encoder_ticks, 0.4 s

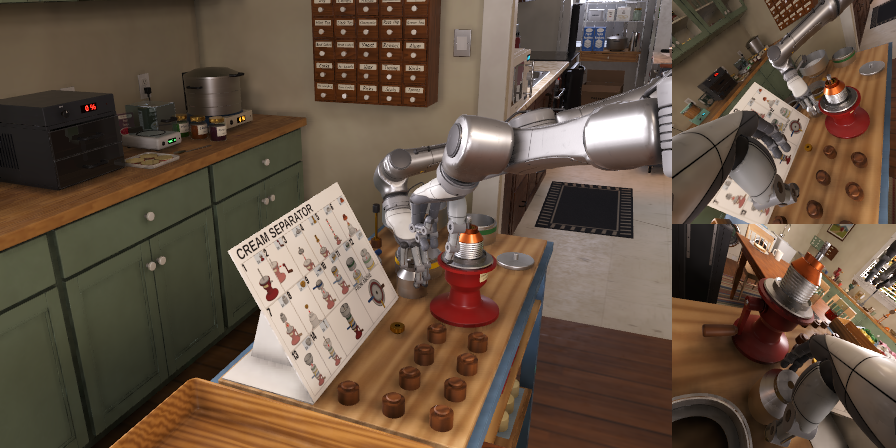R joints 70 9 -58 39 101 -85 -94, 670 19 66, 0 0 -100, -64 77 0, 83, tips 11 1 133, 26 101 135, 7 101 135, -11 43 71. L joints 57 96 -68 134 75 -37 21, 527 313 266, 0 0 -100, -77 64 0, 46, tips 13 -19 133, 26 -82 135, 7 -81 135, -11 -43 71. Torso joints 810. Base. Camera 267 1254 679, 41 -84 -35, -90 -43 -2
2847,2147,1390,2489,3193,1080,980,83,11,1,133,26,101,135,7,101,135,-11,43,71,2694,3137,1274,3577,2903,1628,2289,46,13,-19,133,26,-82,135,7,-81,135,-11,-43,71,810,0,0,2048

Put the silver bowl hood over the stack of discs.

2847,2134,1391,2460,3188,1083,961,83,11,1,133,26,101,135,7,101,135,-11,44,71,2694,3137,1274,3577,2903,1628,2290,46,14,-19,133,26,-82,135,7,-81,135,-11,-43,71,810,0,0,2048
